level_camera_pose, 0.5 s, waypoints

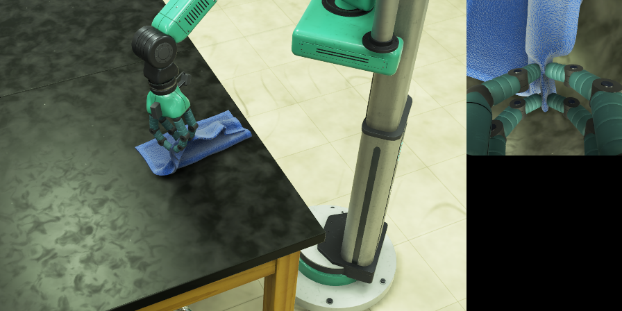R -131 1046 1137, 13 99 -8, 87 -15 -47, 2, tips 18 -10 145, 18 8 145, -18 9 145, -18 -9 145. Camera 2038, 0 69 72, 100 0 0
R467762534513599492587485453002t500500500i500500500m500500500r500500500

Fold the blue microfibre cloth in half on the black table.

R456765541518596480566473430000t501511495i500486493m500483492r500516493
